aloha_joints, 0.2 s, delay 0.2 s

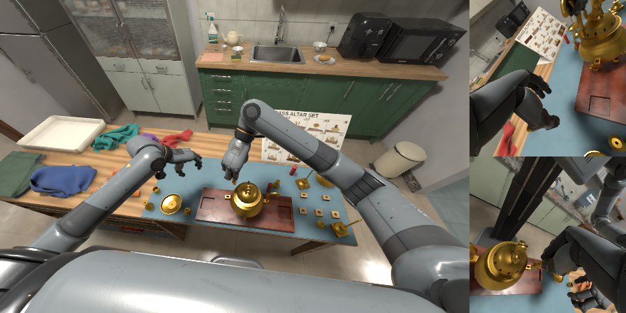R joints 50 26 -47 103 98 -100 -79, 407 38 292, -1 9 -100, -92 39 5, 0, tips 15 39 124, 24 55 126, 6 56 124, -13 42 57. L joints -7 50 -12 128 54 -64 -13, 455 233 214, 0 1 -100, -70 71 1, 52, tips 17 -12 123, 27 -81 125, 6 -81 125, -13 -40 66. Torso joints 806. Base. Camera 124 9 773, 60 7 -80, 11 -99 0
[-0.127, 0.866, -0.211, 2.240, 0.945, -1.125, -0.222, 0.54, 0.017, -0.012, 0.123, 0.027, -0.081, 0.125, 0.006, -0.081, 0.125, -0.013, -0.040, 0.066, 0.874, 0.460, -0.822, 1.795, 1.718, -1.751, -1.379, 0.00, 0.015, 0.039, 0.124, 0.024, 0.055, 0.126, 0.006, 0.056, 0.124, -0.013, 0.042, 0.057, 0.806, 0.000, 0.000, 0.000]

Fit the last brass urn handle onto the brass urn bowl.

[-0.128, 0.866, -0.211, 2.242, 0.943, -1.125, -0.221, 0.55, 0.017, -0.012, 0.123, 0.027, -0.081, 0.125, 0.006, -0.081, 0.125, -0.013, -0.040, 0.066, 0.988, 0.354, -1.063, 1.605, 1.750, -1.754, -1.746, 0.00, 0.019, 0.061, 0.114, 0.023, 0.041, 0.120, 0.006, 0.047, 0.120, -0.013, 0.042, 0.058, 0.806, 0.000, 0.000, 0.000]
